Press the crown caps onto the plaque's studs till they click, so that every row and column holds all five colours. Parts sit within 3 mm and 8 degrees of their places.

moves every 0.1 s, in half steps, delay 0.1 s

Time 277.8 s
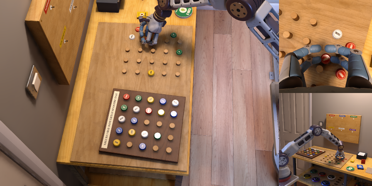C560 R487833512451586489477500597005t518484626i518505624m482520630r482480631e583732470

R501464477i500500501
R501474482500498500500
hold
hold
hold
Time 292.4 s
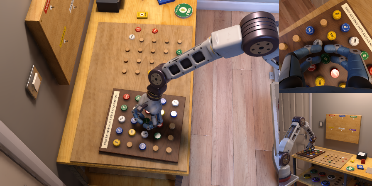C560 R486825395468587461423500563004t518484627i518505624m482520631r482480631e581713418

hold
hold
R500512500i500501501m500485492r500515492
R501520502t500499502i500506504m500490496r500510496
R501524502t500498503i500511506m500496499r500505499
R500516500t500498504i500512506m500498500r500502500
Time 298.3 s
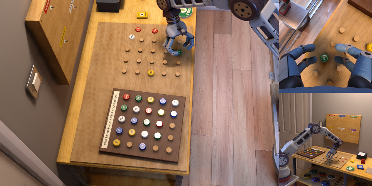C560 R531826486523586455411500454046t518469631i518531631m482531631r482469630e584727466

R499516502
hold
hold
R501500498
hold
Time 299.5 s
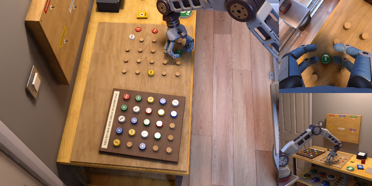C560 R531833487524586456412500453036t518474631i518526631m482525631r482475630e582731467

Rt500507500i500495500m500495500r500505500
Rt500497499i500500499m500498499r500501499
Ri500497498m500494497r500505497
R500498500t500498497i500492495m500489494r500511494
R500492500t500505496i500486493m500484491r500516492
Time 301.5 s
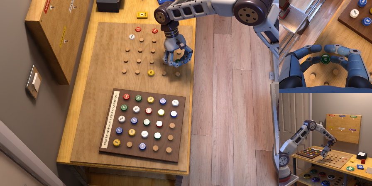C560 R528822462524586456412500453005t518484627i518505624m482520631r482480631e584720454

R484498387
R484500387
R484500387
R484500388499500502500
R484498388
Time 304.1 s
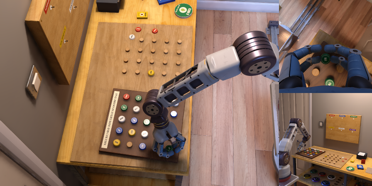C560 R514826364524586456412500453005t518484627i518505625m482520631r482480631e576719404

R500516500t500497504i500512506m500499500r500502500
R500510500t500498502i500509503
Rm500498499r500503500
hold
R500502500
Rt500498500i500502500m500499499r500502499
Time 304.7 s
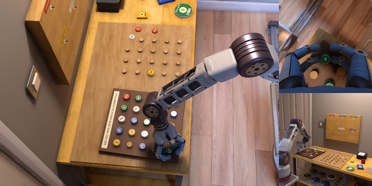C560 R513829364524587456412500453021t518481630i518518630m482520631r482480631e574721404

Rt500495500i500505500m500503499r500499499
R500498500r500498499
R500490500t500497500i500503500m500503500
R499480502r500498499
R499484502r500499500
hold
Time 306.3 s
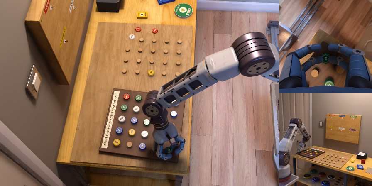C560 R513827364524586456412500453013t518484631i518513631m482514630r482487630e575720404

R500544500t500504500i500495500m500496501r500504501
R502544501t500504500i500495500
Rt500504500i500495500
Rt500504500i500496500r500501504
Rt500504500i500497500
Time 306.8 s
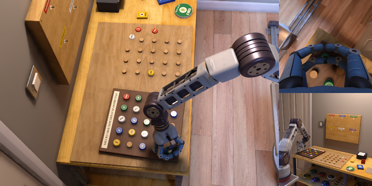C560 R513829364522588457412499453000t518490631i518506631m482510627r482489627e575720403

Rt500505500
R502526501t500495500i500508500m500504505r500497505
R502500501t500490499i500512499m500509505r500493505
R501482511495498496500t500487499i500514499m500514505r500487505
R498474529t500487501i500513499m500520504r500482504
R491474551496496499500t500488501i500512500m500514500r500486500
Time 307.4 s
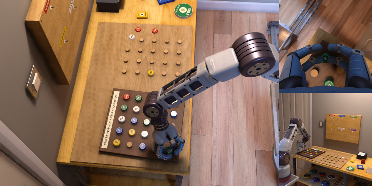C560 R513827364523587457412500452016t518484630i518515630m482516631r482483631e575719404

R487480576498492499500t500489501i500512500m500510499r500490499
R484486593500492500500m500504499r500495499
R483492605501492498500r500498499
R480496613501490498500
R482498616500490500500t500500499
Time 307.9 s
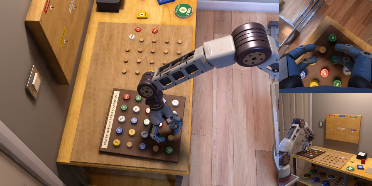C560 R510822385526587457415500447045t518469632i518530630m482531631r482469631e574720414

R482498614500492500500
R480500613500492500500
R480500613500492500500
R482502616500492500500
R482502616500492500500
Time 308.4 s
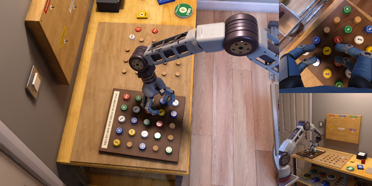C560 R505822415529586459419500441046t518469631i518531630m482531631r482469630e570726428

R480502615502490501500
R480502613502490501500
R480504613500492500500
R483510605500492500500
R486516588500492500500
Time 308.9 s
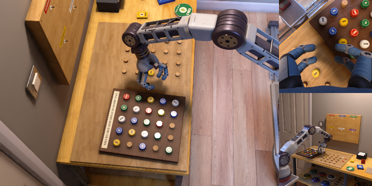C560 R500822445532587462424499435046t518469631i518531630m482531631r482469630e565737443

R490522562
R495526536502498499500
R499524518502498499500
R498520506
R499514502
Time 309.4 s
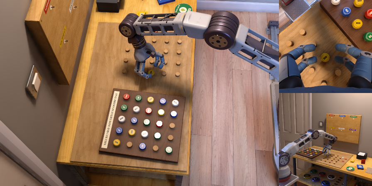C560 R498828460534587464427500432046t518469631i518531630m482531631r482469630e561748451

hold
hold
hold
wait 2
R501512498t500502500i500497500m500497500r500503500
R503522497t500505500i500494500m500493500r500506500
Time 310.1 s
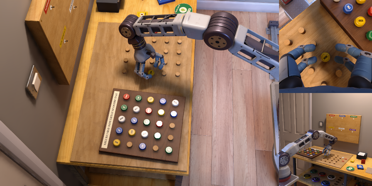C560 R498830460534587464427500431046t518469631i518531630m482531631r482469630e561749451

R502522499t500508500i500490500m500490500r500510500
R500514500t500510500i500489500m500489500r500511500
R500508500t500510500i500489500m500490500r500511500
Rt500508500i500495500m500495500r500505500
Rt500500499i500500499m500499499r500501500
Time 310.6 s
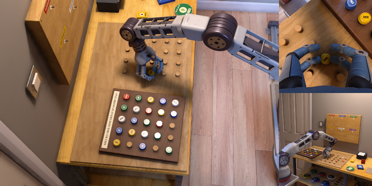C560 R498834460534587464427500431018t518483631i518517631m482520632r482480631e561750451

R500500500t500494499i500498498m500494497r500505497
R500496500t500497498i500492496m500489494r500510495
R500490500t500504496i500487493m500483491r500516491
R500480500i500489494
R501470498i500493497
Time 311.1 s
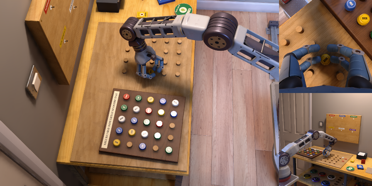C560 R498832460534587464427500431011t518482628i518509625m482519631r482480631e561750451

R503462489t500501500i500498500
R506462479i500500501
R505474483
hold
hold
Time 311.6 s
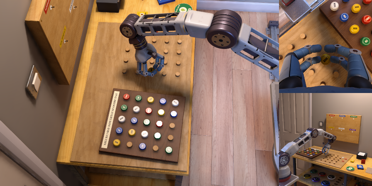C560 R499824457534587464427500431005t518484627i518505624m482519631r482480631e563744449

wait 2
R501498496
R505494483
R511492464
R519492439
R524492420
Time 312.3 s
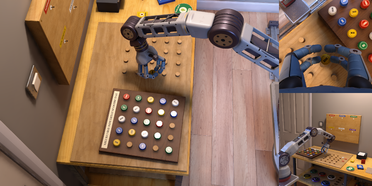C560 R501823452534587464427500431005t518484627i518505624m482519631r482480631e564741447

R529494406
R531496399
R532496395
R532498395
R531500397
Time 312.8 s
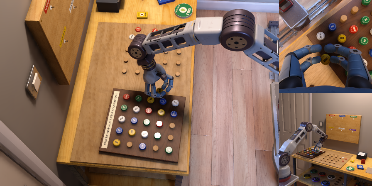C560 R509822426534587464427500431005t518484627i518505624m482519631r482480631e569727434

R533500397
R533498397
R531498399
R526500414
R520502433
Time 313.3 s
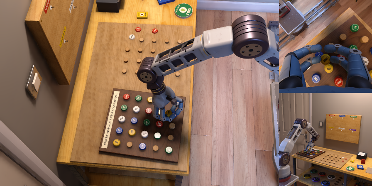C560 R517822399534587464427500431005t518484627i518505624m482519631r482480631e575719420

R513506458
R507510477
R503512490
R501512498
R499508502
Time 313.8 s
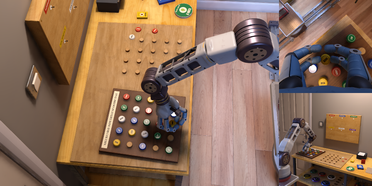C560 R519824391535587464427500431005t518484627i518505624m482519631r482480631e576718415

R499504502
hold
hold
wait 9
R501512498i500501500m500485492r500515492
R499524498t500499501i500506503m500490495r500510495
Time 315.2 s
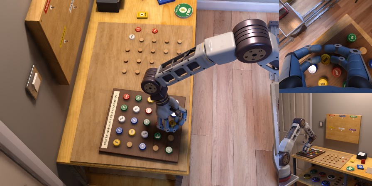C560 R519825391535587464427500431005t518484627i518505624m482519631r482480631e576718415

R499526498t500498503i500511506m500496499r500505499
R501518498i500511506m500498500r500503500
hold
R500504500t500500501
Rr500504499
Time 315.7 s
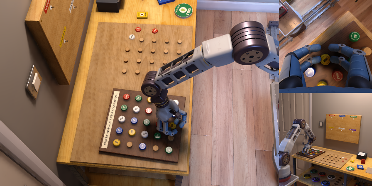C560 R519830391534587464427500431018t518482630i518516630m482520631r482480631e574720415

Ri500501500m500497499
Rt500498500i500503500m500499499r500503499
Rt500494500i500506500m500503499r500499499
R500500500r500498499
R499488502m500503500
R497478503t500499500r500498500
R497482503
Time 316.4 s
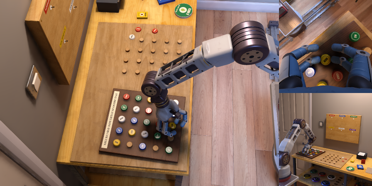C560 R519829391535587464427500431030t518477630i518523631m482522630r482478630e574720415

hold
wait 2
Rt500505500i500496500m500497500r500503500
R500498500t500506500i500495500m500496500r500504500
Ri500495500r500504500
R500498500t500503500i500495500m500496501r500504501
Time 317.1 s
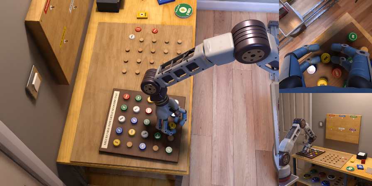C560 R519827391535586464427500431024t518480631i518521631m482521630r482479630e575719415

Rt500502500i500495500m500496500r500504500
R500504500t500502500i500495500m500495500r500505500
R500510500t500503500i500495500m500495500r500505500
R500516500t500503500i500495500m500495500r500505500
R500528500t500503500i500495500m500495500r500505500
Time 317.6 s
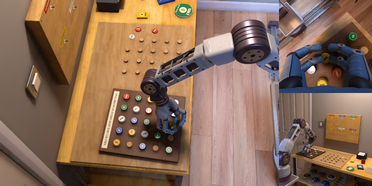C560 R519827391534587464427500431013t518484631i518514631m482515630r482485630e575719415

R502542501t500504500i500495500m500496501r500504501
R502540499500500500500t500504500i500495500m500497502r500503502
Rt500504500i500495500m500498503r500502503
Rt500504500r500502503
Rt500504500
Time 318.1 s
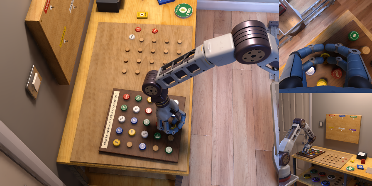C560 R519829391532588465427499432000t518490631i518507631m482512627r482487627e575719415

R502536501t500504500
R502526501t500495499i500508499m500502504r500500504
R502502501t500490500i500511499m500507505r500495505
R501484509495502494500t500487500i500513499m500512505r500490505
R499474525495508496500t500488500i500513500m500517504r500484504
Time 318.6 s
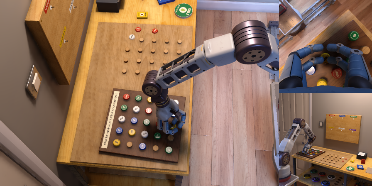C560 R519828391533588465427500432011t518486631i518513630m482514630r482486630e575719415

R492474548497516497500t500489499i500513500m500515500r500486500
R489480572498522499500t500489499i500513500m500511499r500489499
R487486590498524499500t500492500i500509500m500505499r500494499
R486490602500526500500
R484496608500526500500
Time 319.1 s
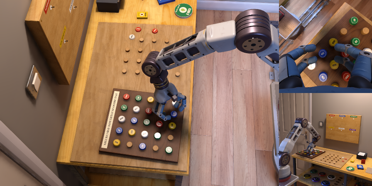C560 R516823408527587458417500445044t518470630i518530630m482531631r482469631e577717424

R485496612500526500500
R485500612500526500500
R485500612500526500500
R485502612500526500500
R482502614502526499500
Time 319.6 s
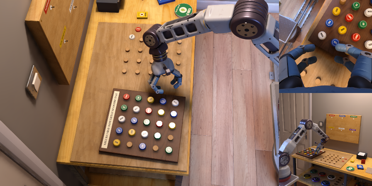C560 R512822437517586452406499466046t518469631i518531630m482531631r482469631e578719440

R483500612502526499500
R485500612500526500500
R485500612499526502500
R482502614500526500500
R483502612502526501500
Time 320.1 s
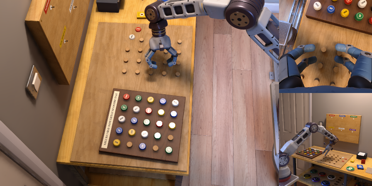C560 R507822467505586450401500489046t518469631i518531630m482531631r482469631e578726456

R484502614502526501500
R484500614500526500500
R482502614500526500500
R483504612500526500500
R484508614502526501500
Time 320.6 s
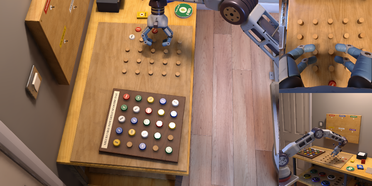C560 R502822497494586450401500513046t518469631i518531630m482531631r482469631e578740472

R484516608502526501500
R488520588500522500500
R491526564500518500500
R494526540
R494524519501506502500
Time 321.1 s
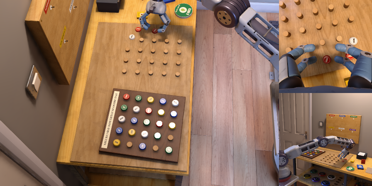C560 R499827520485587452405501532046t518469631i518531630m482531631r482469631e578760485

R496520507
R499512502
R500508500
hold
hold
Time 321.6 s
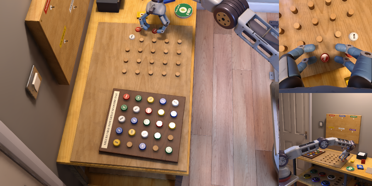C560 R499831521483587453406500533046t518469631i518531630m482531631r482469631e577764487

R502514499t500501500i500497500m500497500r500502500
R504528499t500505500i500494500m500493500r500505500
R504528501t500508500i500491500m500490500r500509500
R502520501t500510500i500489500m500489500r500511500
Rt500511500i500489500r500512500
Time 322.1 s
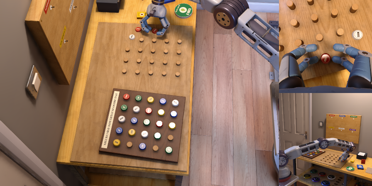C560 R499835521483587453406500533034t518475631i518525631m482524631r482474631e578765487

R500506500i500495500m500495500r500505500
Rt500503500i500498500m500499500r500501500
R500504500t500494499i500498498m500495497r500505497
R501500498t500497498i500492496m500490495r500510495
R500496500498500499500t500502496i500487493m500484492r500516492
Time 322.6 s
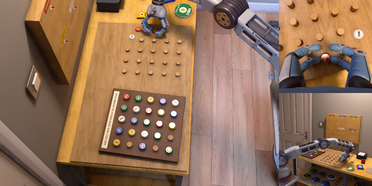C560 R499835521483587453406499533020t518480630i518517630m482520631r482479631e578765487

R500482500m500483492
R499470498
R502458486i500498499
R503462478i500500501r500517492
R501472484
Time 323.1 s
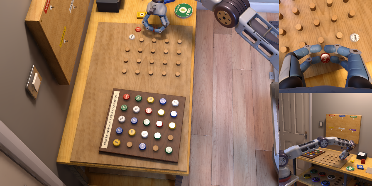C560 R499829520483586453406500533005t518484627i518505624m482520631r482479631e578762486

hold
Rr500517491
R501500498
Rm500483491
hold
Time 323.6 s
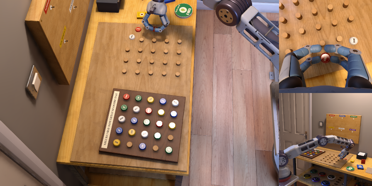C560 R500827518483586452406500533005t518484627i518505625m482520631r482479631e578757485

hold
R501490482
R504482459
R506476433
R507484416
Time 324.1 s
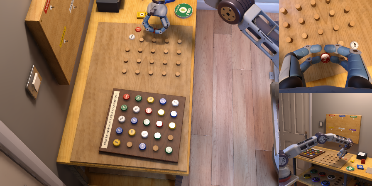C560 R500824512483586452406500533005t518484627i518505625m482520631r482479631e579752482

R510488399
R510492390
R511494388i500500499
R511498388
R511500388
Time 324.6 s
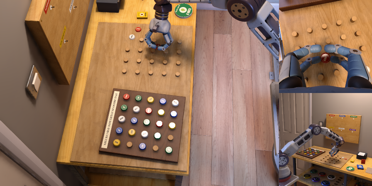C560 R502822485483586453406500533005t518484627i518505624m482520631r482479631e582730467

R509498388
R509498388
R509498388i500500501
R511500388
R511500388500498500500
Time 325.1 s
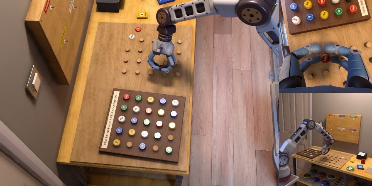C560 R505822456483586453406500533005t518484627i518505624m482520631r482479631e586717452

R509500388
R509498388
R511498388
R511498388i500500499
R509500388
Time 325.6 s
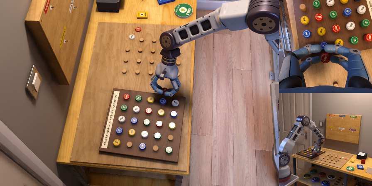C560 R508822426483587453406500533005t518484627i518505625m482520631r482479631e588710437

R508500390
R508500390
R511500388
R511500388500500500500i500500501
R510500392
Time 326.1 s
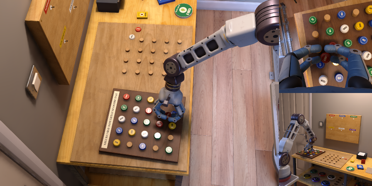C560 R510822397483587453406500533005t518484627i518505624m482520631r482479631e591706423

R508500406
R506498426
R503504455
R503510476i500500499
R500514492
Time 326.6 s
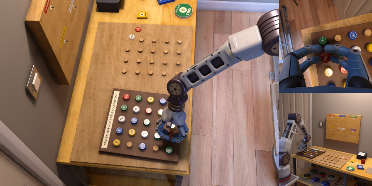C560 R512823377484587453406500533005t518484627i518505625m482520631r482479631e592705412

R501514498
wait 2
R500500500i500500501
hold
R500502500m500484491
R497510503t500500501i500503501m500487493r500513493
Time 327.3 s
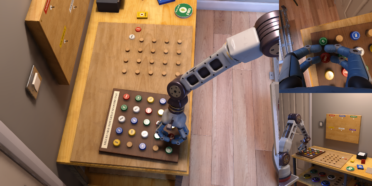C560 R512825377483586453406500533005t518484627i518505625m482520631r482479631e590706412

R496520505t500498503i500509504m500493497r500507497
R497522503t500498504i500512506m500498500r500503500
R500518500t500498503i500510505
Rm500498499
Ri500503501r500503499
